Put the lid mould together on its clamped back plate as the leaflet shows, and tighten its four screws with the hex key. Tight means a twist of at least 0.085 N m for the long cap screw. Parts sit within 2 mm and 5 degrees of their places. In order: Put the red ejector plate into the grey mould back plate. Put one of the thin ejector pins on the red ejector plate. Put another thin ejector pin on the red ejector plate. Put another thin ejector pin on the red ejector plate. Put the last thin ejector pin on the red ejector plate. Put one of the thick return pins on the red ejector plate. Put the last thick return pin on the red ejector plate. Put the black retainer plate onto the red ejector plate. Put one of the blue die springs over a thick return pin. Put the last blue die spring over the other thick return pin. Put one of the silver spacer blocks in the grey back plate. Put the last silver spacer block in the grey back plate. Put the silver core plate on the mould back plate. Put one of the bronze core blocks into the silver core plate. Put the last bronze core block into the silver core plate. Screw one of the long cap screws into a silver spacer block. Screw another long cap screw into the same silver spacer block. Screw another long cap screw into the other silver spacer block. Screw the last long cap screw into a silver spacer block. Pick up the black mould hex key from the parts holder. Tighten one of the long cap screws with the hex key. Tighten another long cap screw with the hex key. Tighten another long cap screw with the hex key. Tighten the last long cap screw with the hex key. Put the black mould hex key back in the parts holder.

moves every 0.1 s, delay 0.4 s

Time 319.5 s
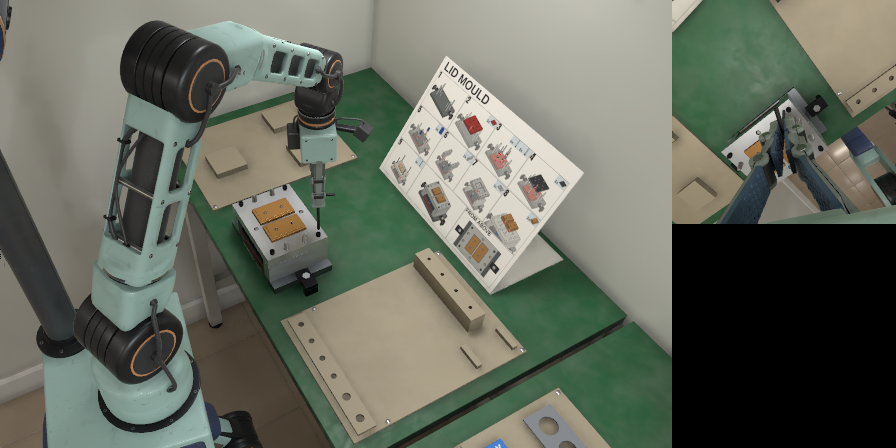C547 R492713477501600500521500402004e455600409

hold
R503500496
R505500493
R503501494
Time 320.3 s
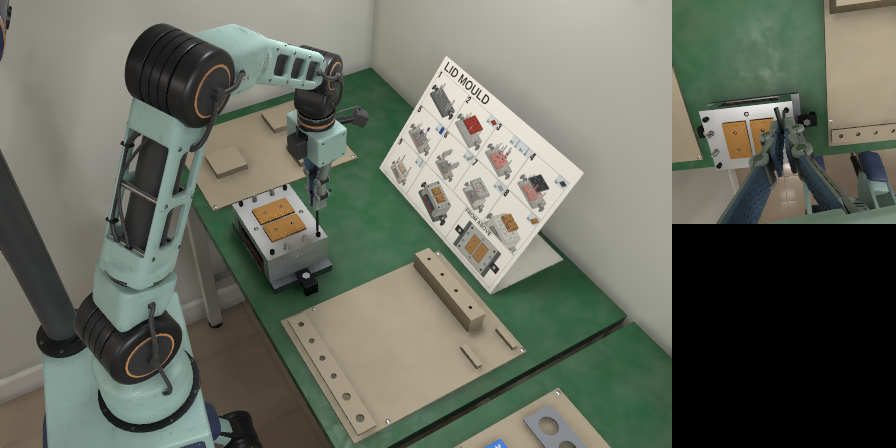C547 R492713475500600501562500421004e457600407

R500501500500513499500
R500501500500531499500
R500501501499549499500
R500501501499556499500
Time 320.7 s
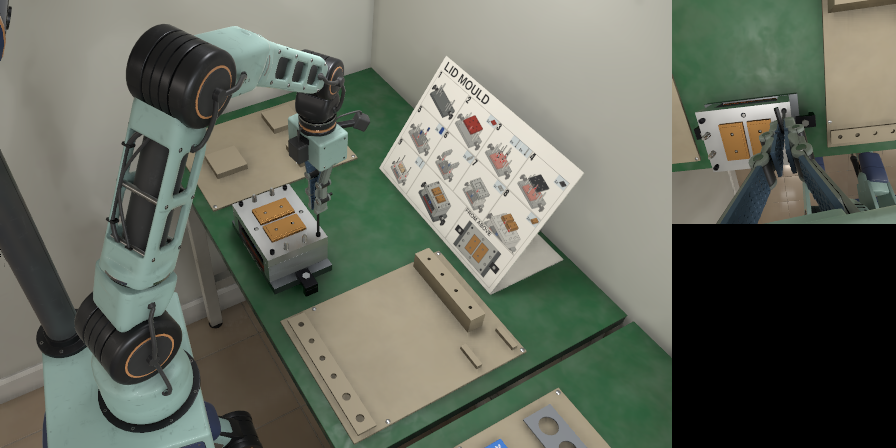C547 R492714475500600501561500421004e457600407

R501501500499558499500
R501501500500557499500e491500507
R501501500500555499500
R501501500499542499500
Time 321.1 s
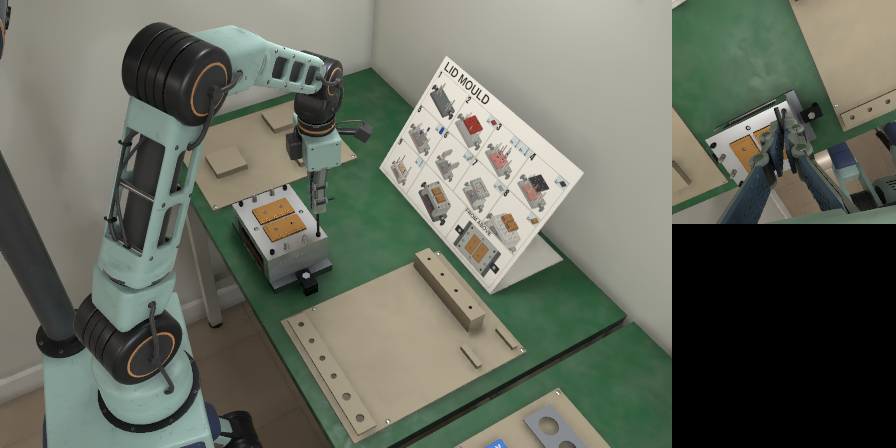C547 R492715475501600500521500402004e455600408

R501501500499526499500
R501501500499521499500
R501501499499519499500
R501501499500518500500
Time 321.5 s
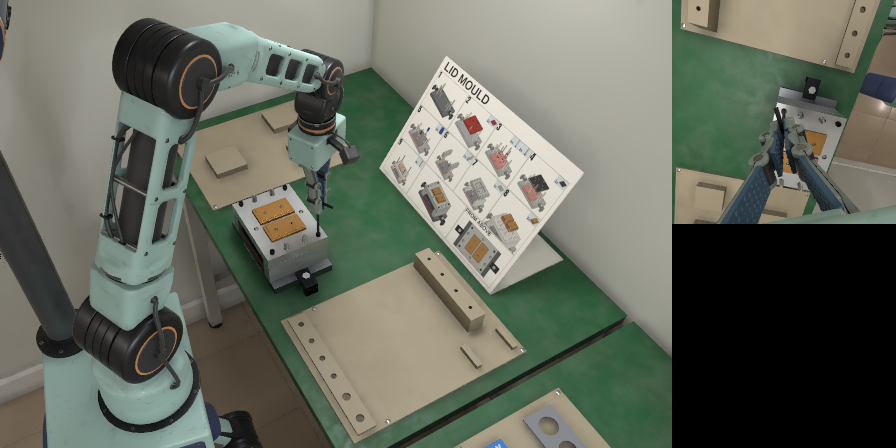C547 R492715475501600500439500421004e452600411

R501501499500521500500
R500501500499536499500
R500501500498547499500
R501501500499539499500
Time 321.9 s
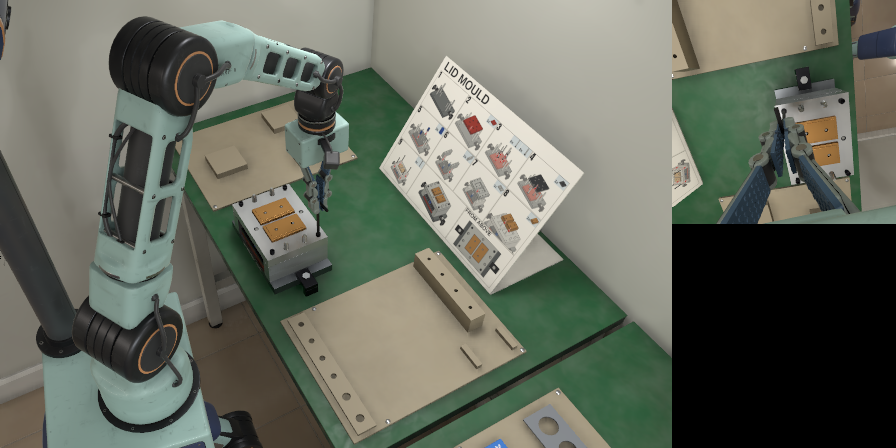C547 R492715475501600499415500447004e451600412

R501501499499527500500
R500501499499520500500
R500501499499519499500
R500501499499519499500
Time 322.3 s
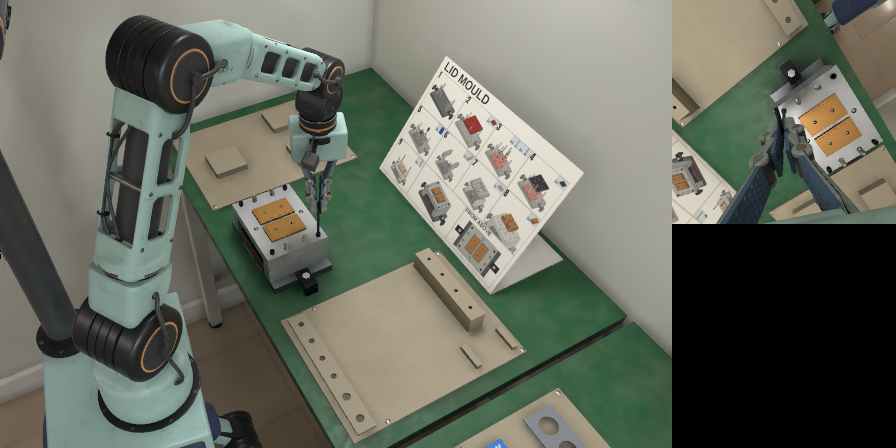C547 R492715475500600499400500495004e450601413

R500501499499521500500
R501501499499535500500
R500501499499550500500e492501507
R500501499499556499500
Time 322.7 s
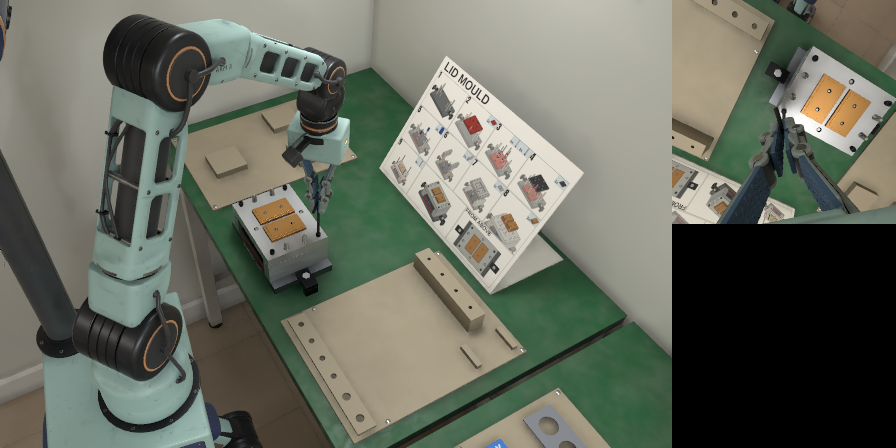C547 R492715475500600499405500531004e449601414

R500501499499555499500
R500501499499542499500
R500501500499526500500
R500500500499520500500
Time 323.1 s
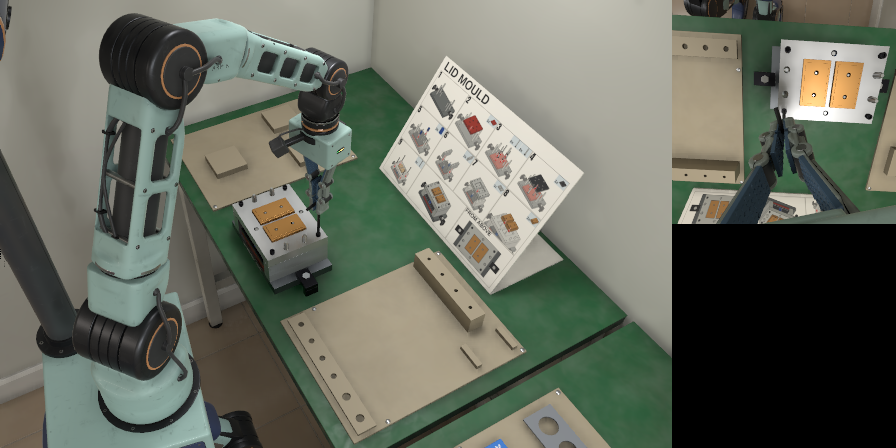C547 R492715475499600499433500574004e447601416

R500500500500519500500
R500500499500519500500
R500500500500521500500
R500500500499535499500
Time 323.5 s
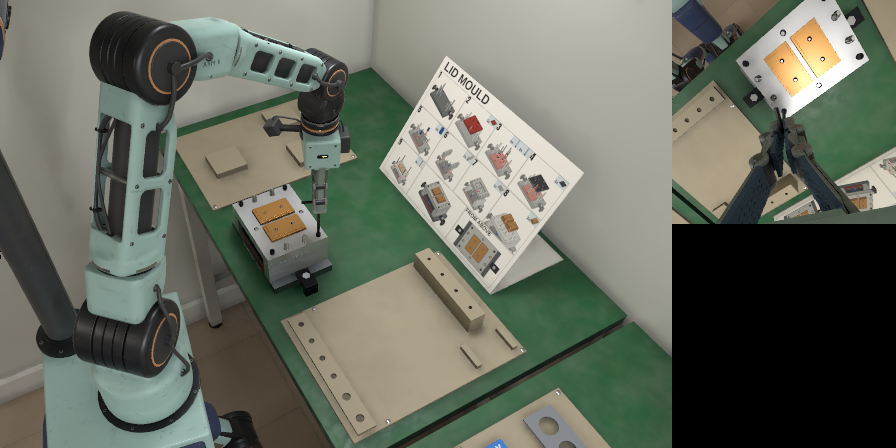C547 R492715475499600500491500600004e444601417

R500500500499549499500
R500500499500555499500e489502507
R500500499500554499500
R500500500499542499500
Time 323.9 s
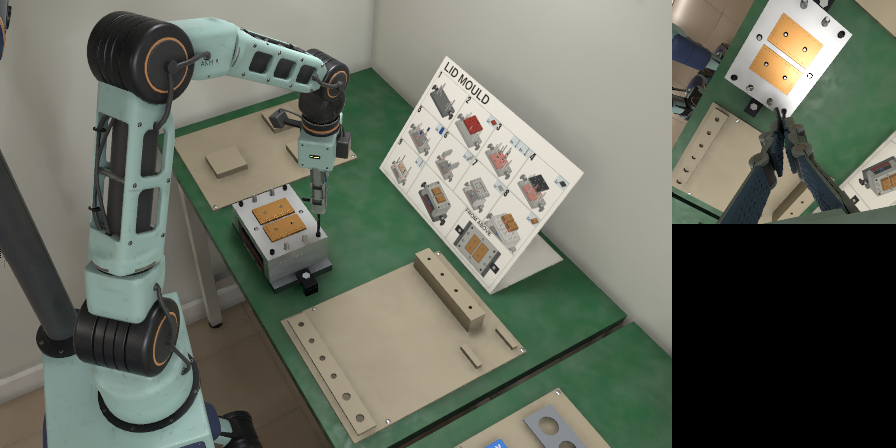C547 R492715475498600500521500598004e443601418

R500500500500489500500
R500500500500474501500
hold
hold
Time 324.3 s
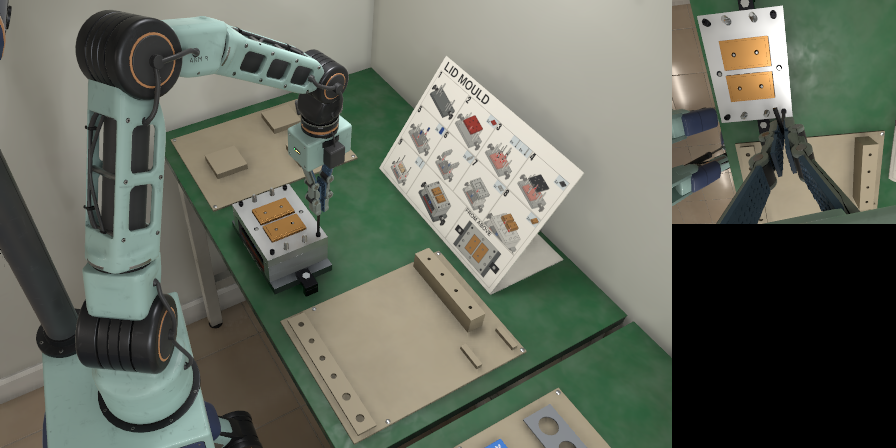C547 R492715474499600501583500555004e439602420

R500500500
R500500500500501500500
R500500500500505500500
R500500500500509500500
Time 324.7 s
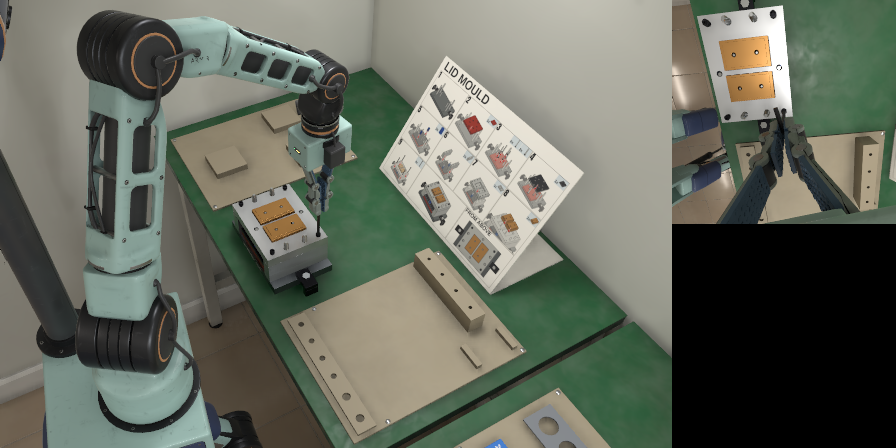C547 R492715474499600501578501563004e440602419

R500500500500511500500
R500500500500510500500
hold
R500500500500502500500
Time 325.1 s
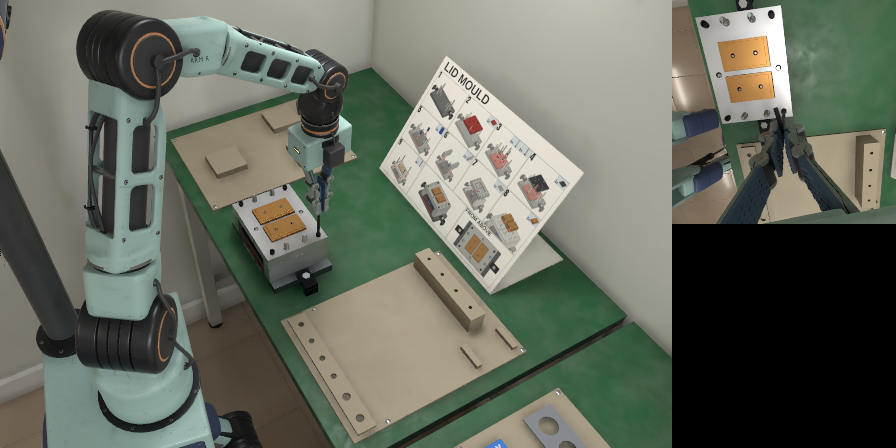C547 R492715474499600501580500560004e440602420

hold
hold
R500500500500508500500
R500500500500516500500
